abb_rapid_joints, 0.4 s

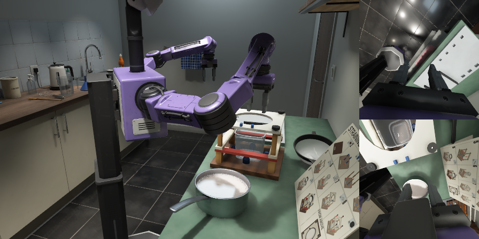R joints 106 76 104 113 41 153 115, 410 -343 302, 0 0 -100, 67 -74 1, 42. L joints 116 58 78 78 -33 -127 -38, 551 391 272, 2 -3 -100, 97 -23 2, 50. Torso joints 764. Base. Camera -127 -1127 578, 29 90 -32, 95 -31 -2
T_ROB_R: MoveAbsJ [105.6,75.6,103.7,112.8,41.2,152.9,114.8], vmax, fine, tool0;
T_ROB_R: g_MoveTo 42.4;
T_ROB_L: MoveAbsJ [115.8,58.3,78.2,78.1,-32.8,-126.7,-38.3], vmax, fine, tool0;
T_ROB_L: g_MoveTo 49.9;
Set_torso [764.0];
Set_base [0.0,0.0,0.0];

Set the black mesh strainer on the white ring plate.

T_ROB_R: MoveAbsJ [105.6,75.8,103.7,112.9,41.3,152.9,114.7], vmax, fine, tool0;
T_ROB_L: MoveAbsJ [115.8,58.0,78.2,77.9,-32.8,-126.8,-38.2], vmax, fine, tool0;
Set_base [0.0,0.0,-6.9];
